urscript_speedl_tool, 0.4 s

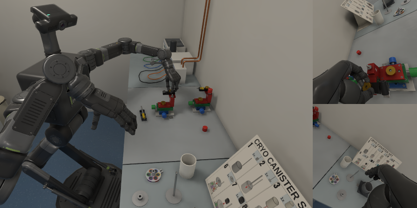R -123 388 438, 0 100 0, 100 0 3, 96, tips 15 -12 123, 21 106 124, 4 106 125, -13 107 122, -28 104 102. L 102 614 1045, -1 100 1, -56 -1 83, 13, tips 23 -35 123, 23 -63 125, 5 -62 124, -9 -40 59, -21 -40 53. Base. Camera 746, 1 57 82, 100 -2 0

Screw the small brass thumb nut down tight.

speedl(in_tool([-0.001, 0.004, 0.001, 0.00, 0.00, 0.00]), a=5) # right
rq_move(0) # right
set_thumb([0.000, 0.000, 0.000]) # right
set_index([0.000, 0.000, 0.000]) # right
set_middle([0.000, 0.000, 0.000]) # right
set_ring([0.000, 0.000, 0.000]) # right
set_little([0.000, 0.000, 0.000]) # right
speedl(in_tool([-0.004, -0.001, -0.001, -0.01, -0.02, 1.03]), a=5) # left
rq_move(254) # left
set_thumb([-0.014, 0.022, 0.015]) # left
set_index([0.002, -0.008, 0.004]) # left
set_middle([-0.001, -0.013, 0.010]) # left
set_ring([-0.002, -0.002, -0.004]) # left
set_little([-0.001, -0.002, -0.003]) # left
set_base([0.000, 0.000, 0.000])
